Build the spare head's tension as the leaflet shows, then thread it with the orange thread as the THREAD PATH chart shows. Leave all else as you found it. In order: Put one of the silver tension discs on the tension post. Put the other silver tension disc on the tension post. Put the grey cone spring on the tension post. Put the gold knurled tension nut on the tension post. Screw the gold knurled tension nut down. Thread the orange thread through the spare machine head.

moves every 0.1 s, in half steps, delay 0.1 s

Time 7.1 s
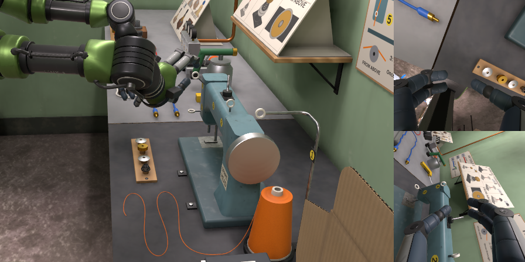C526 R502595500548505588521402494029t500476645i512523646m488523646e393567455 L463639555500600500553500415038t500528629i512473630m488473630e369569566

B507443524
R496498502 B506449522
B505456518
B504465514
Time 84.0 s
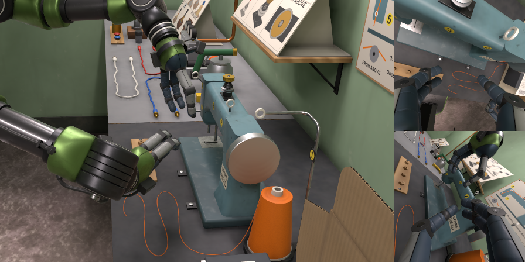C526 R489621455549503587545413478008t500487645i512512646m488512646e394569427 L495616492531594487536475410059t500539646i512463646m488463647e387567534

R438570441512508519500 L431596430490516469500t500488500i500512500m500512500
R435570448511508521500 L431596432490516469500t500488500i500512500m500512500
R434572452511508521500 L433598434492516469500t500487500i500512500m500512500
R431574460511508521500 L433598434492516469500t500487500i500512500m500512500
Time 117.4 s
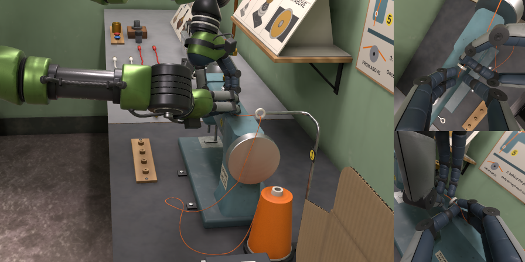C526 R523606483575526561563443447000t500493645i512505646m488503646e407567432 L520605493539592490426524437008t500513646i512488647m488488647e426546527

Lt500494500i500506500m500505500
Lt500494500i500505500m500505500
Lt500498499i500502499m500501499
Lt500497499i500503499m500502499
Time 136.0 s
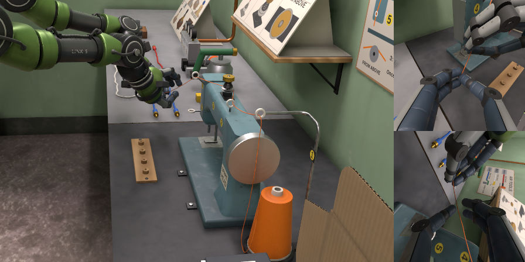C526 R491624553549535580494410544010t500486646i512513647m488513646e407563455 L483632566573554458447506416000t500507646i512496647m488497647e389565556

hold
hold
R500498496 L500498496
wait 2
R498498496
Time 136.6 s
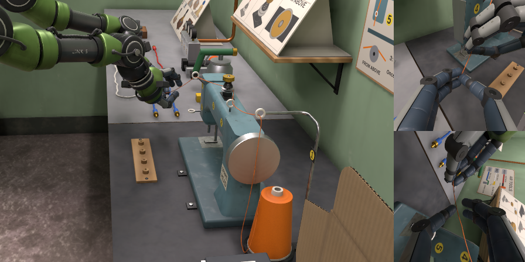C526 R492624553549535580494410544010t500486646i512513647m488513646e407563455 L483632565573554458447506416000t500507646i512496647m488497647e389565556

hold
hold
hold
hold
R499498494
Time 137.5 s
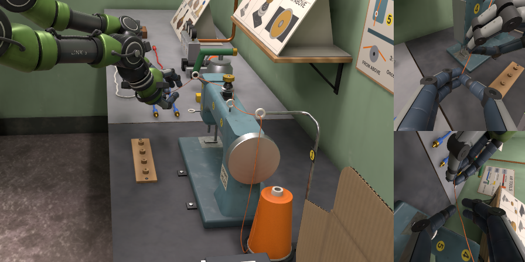C526 R491624552549536580494410544010t500486646i512513647m488513646e407563454 L483632565573554458447506416000t500507646i512496647m488497647e389565556

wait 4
R502500498t500506500i500495500m500495500
L500496496
Rt500506500i500494500m500495500
Rt500505500i500494500m500495500
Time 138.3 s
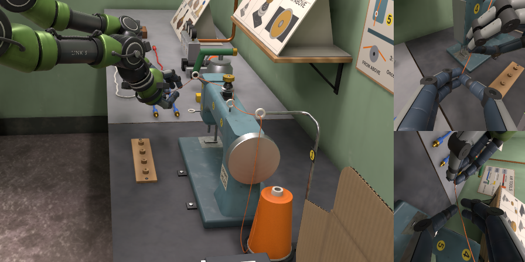C526 R492624552549535580494410544000t500492646i512508647m488509647e407563454 L483632565573554458447506416000t500507646i512496647m488497647e389565556

Rt500502499i500498499m500499500
Rt500503498i500498499m500498499
Rt500503499i500498499m500498499
hold
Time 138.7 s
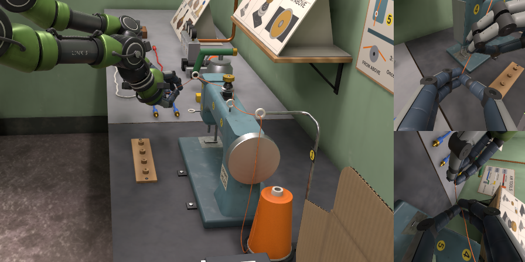C526 R492624552549536580494410544000t500495645i512506647m488506646e407563454 L483632565573554458447506416000t500507646i512496646m488497647e389565556

hold
hold
Lt500498499i500501499m500501499
Lt500502500i500497500m500497500
Lt500506500i500492500m500492500
Lt500507500i500491500m500491500
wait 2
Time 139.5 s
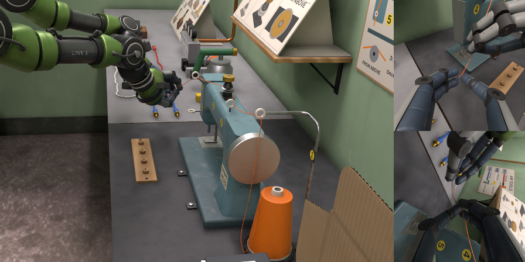C526 R492624552549535580494410544000t500495645i512506647m488506646e407563454 L483632565573554458447506416007t500513646i512488646m488489647e389565556

Lm500498500
hold
hold
hold
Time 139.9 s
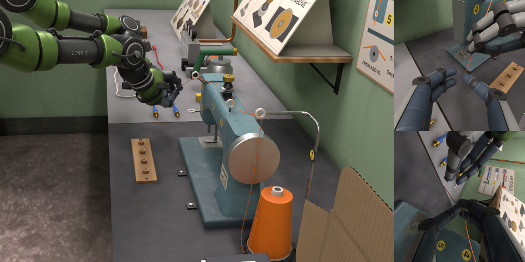C526 R492624552549536580494410544000t500495645i512506647m488506646e407563454 L483632565573554458447506416010t500514646i512487646m488487647e389565556

L494498501
L485500510
R499492492497504492500 L485498512
R502482484492510481500 L493492507
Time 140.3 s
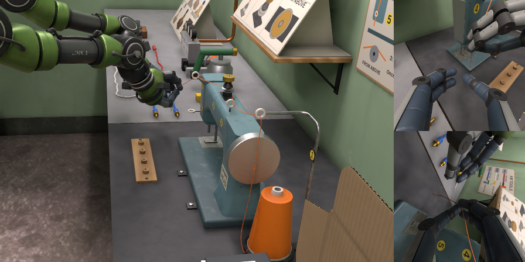C526 R492624552550535579493410544000t500495645i512506647m488506646e407563454 L482632567573554458447506416010t500514646i512487646m488487647e388565556

R503472475488514467500 L507488495
R504466469485518462500 L516486486
R506464467485518460500 L524486479
R508464467485520460500 L525486477
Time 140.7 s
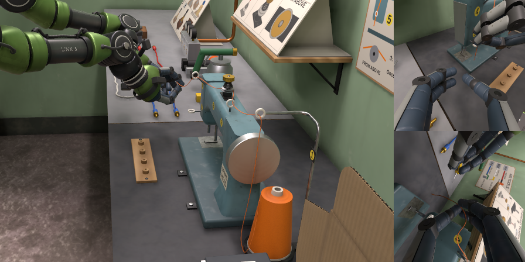C526 R493619547563530571481417553000t500495645i512506647m488506646e402565451 L484631565573554458447506416010t500514646i512487646m488487647e389565556

R512468468487518463500 L525486477
R518474468490514471500 L526486479
R523484471494508481500 L522486479
R527492472 L518488482
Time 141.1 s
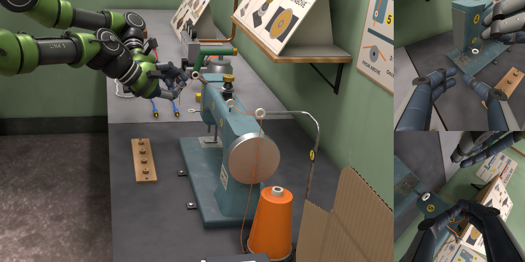C526 R497615542574522564471426560000t500495645i512506647m488506646e400566450 L489629562573554458447507416010t500514646i512487646m488487647e391565555

R527498474 L512492486
R524498479500502498500 L509494491
R516500484
R509498491
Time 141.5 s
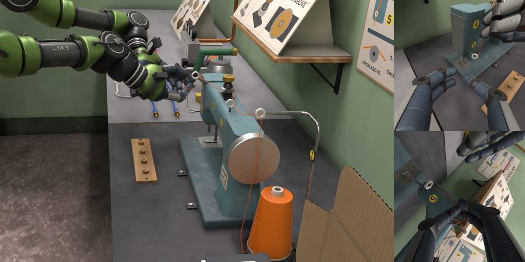C526 R501615538575521563470427561000t500495645i512506647m488506646e401566450 L491628560573554458447506416010t500514646i512487646m488487647e391564555

hold
hold
hold
hold
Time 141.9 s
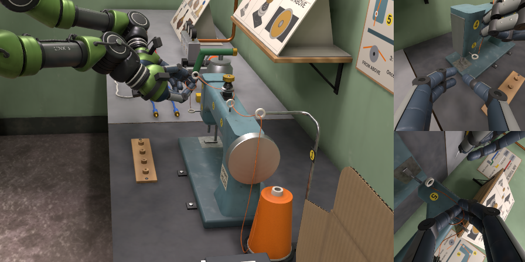C526 R502614538575521563470427561000t500495645i512506647m488506646e401566450 L491628560573554458447506416010t500514646i512487646m488487647e391564555

hold
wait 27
R502504502
R505510507
R505518505
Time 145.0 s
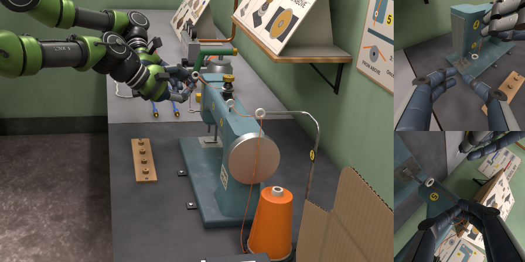C526 R502615538575521563470427561000t500495645i512506647m488506646e402565451 L491628560573554458447506416010t500514646i512487646m488487647e391564555

R502522502
R501526496
R501528494
R501532494
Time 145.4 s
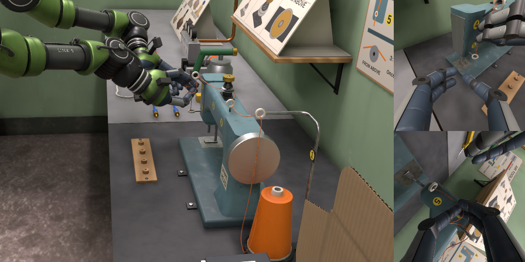C526 R503619539575521563470427561000t500495645i512506647m488506646e403565452 L491628560573554458447506416010t500514646i512487646m488487647e391564555

R499534494
R500530496
R500522496
R500514496
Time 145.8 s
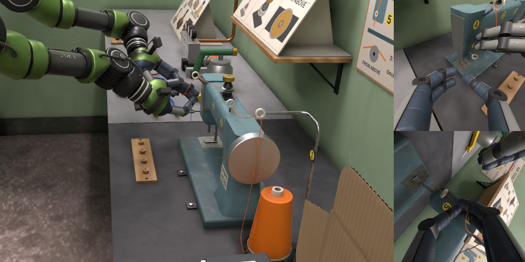C526 R503625538575521563470427561000t500495645i512506647m488506646e405564454 L491628560573554458447506416010t500514646i512487646m488487647e391564555

R498508496
R498504496
hold
hold
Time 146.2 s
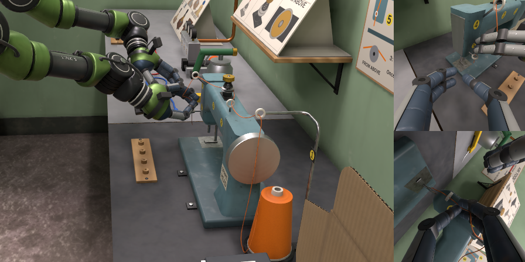C526 R503627538575521563470427561000t500495645i512506647m488506646e405564455 L491628560573554458447506416010t500514646i512487646m488487647e391564555

hold
hold
hold
hold
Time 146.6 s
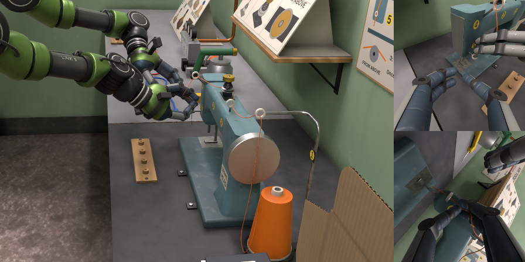C526 R503627538575521563470427561000t500495645i512506647m488506646e405564455 L491628560573554458447506416010t500514646i512487646m488487647e391564555

R498496500t500501499i500499499m500499500
Rt500496500i500503500m500503500
R496494502t500491500i500507500m500508500
R494492501t500489500i500509500m500509500
R492492497
R487492490t500496500
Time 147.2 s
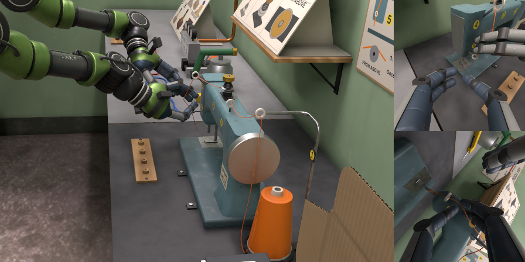C526 R503626539575521563470427561010t500486645i512513646m488513646e405564454 L491628560573554458447506416010t500514646i512487646m488487647e391564555

R480492484
R475490481
R471490477
R466490472
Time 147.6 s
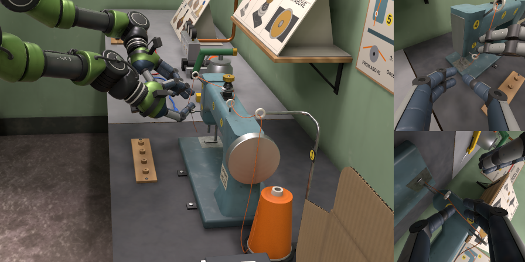C526 R500625536575522563470427561014t500484645i512515646m488515646e401566450 L491628560573554458447506416010t500514646i512487646m488487647e391564555

R464488468
R464488468
R468490474
R475492479
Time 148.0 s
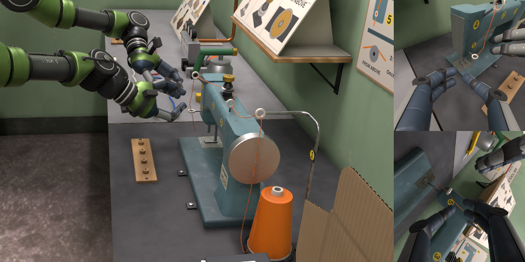C526 R494623531575522562470427561014t500484645i512515646m488515646e395568444 L491628560573554458447506416010t500514646i512487646m488487647e391564555

R484494486
R491496491
hold
R496498497
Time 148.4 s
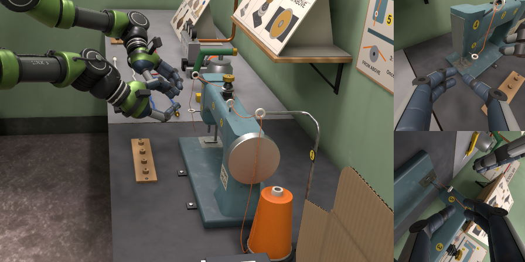C526 R491622529575522563470427561014t500484645i512515646m488515646e393568441 L491628560573554458447506416010t500514646i512487646m488487647e391564555

hold
hold
hold
hold
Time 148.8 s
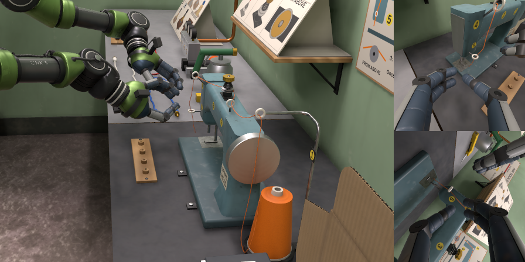C526 R491622529575521563470427561014t500484645i512515646m488515646e393568441 L491628560573554458447506416010t500514646i512487646m488487647e391564555

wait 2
R478486485507502509500t500497500i500502500m500502500 L491482507500498500500t500502500i500499500m500498500
R456474469514504518500t500489500i500511500m500511500 L482466516t500510500i500490500m500490500
R438464457521506526500t500483500i500517500m500518500 L475454523500496498500t500518500i500482500m500482500
R432460456522508528500i500515500m500515500 L473450524t500517500i500483500m500482500
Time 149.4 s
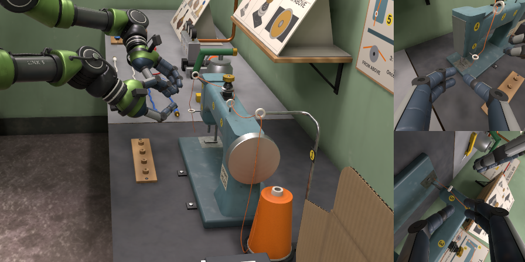C526 R486619525574524562478421557033t500474645i512524646m488524646e388569435 L489623563574554459448506415027t500523646i512479646m488479647e388565554

R432458456524508529500 L473450526m500488500
R436460458522506528500 L475452527
R447468464519506524500 L481460525500502500500i500498500
R458474473514504518500t500499500 L484468518
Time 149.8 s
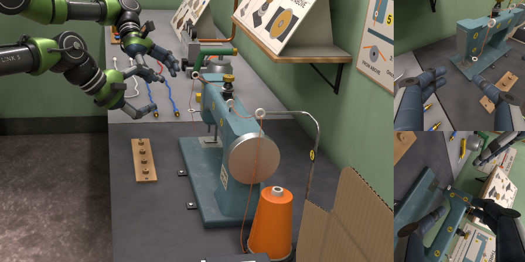C526 R476613519573528562493412548049t500467645i512533646m488533646e380569424 L485616567574553460449507415049t500534646i512468646m488467647e385566554

R471484481509502511500 L489480511500502502500
R482490488507502507500 L493488505
R491494493 L496492502
hold
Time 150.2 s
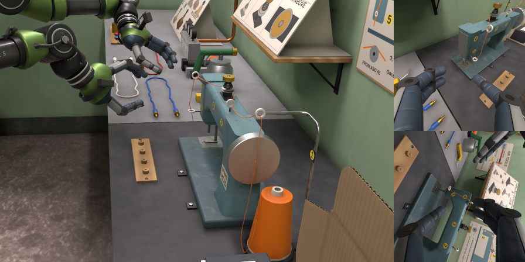C526 R471610516572530563500409542050t500466645i512533646m488533646e377569421 L483613569573554459448506415049t500534646i512468646m488467647e385566554

hold
L498498498
hold
hold
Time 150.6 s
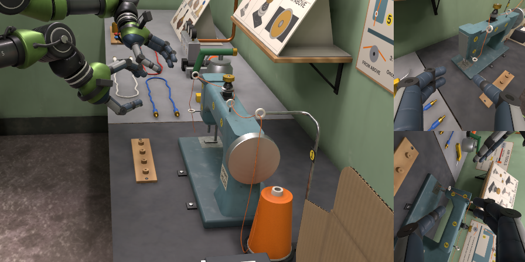C526 R471610516572530563501409542050t500466645i512533646m488533646e377569421 L483613569573554459448506415049t500534646i512468646m488467647e385566554

hold
hold
hold
hold
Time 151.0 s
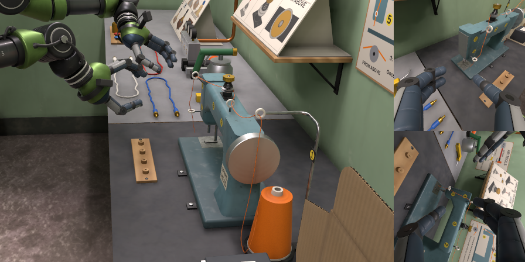C526 R471610516572530563501409542050t500466645i512533646m488533646e377569421 L483613569573554459448506415049t500534646i512468646m488467647e385566554

done
